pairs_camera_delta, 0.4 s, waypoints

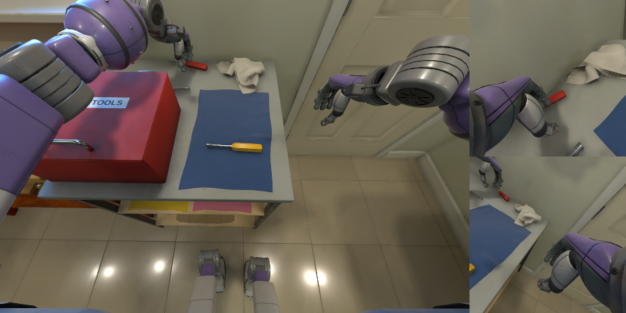R 227 -113 460, -10 47 88, -2 -88 47, 38, tips 15 20 124, 21 73 126, 4 73 125, -12 74 122. L -172 -331 626, 0 47 88, -22 86 -46, 42, tips 15 -18 124, 21 -75 126, 4 -76 125, -12 -76 122. Base. Head 0 62. Camera 1315, 0 -47 -88

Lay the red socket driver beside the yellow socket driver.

R: position x=+0 y=+0 z=+0 grip=+1 thumb thumb_x=+0 thumb_y=+0 thumb_z=+0 index index_x=+0 index_y=+0 index_z=+0 middle middle_x=+0 middle_y=+0 middle_z=+0 ring ring_x=+0 ring_y=+0 ring_z=+0 | L: position x=+0 y=+0 z=+0 grip=+1 thumb thumb_x=+0 thumb_y=+1 thumb_z=+0 index index_x=+0 index_y=+0 index_z=+0 middle middle_x=-1 middle_y=+0 middle_z=+0 ring ring_x=+0 ring_y=+0 ring_z=+0 | base forward=+7 left=+0 turn_left=+0.0
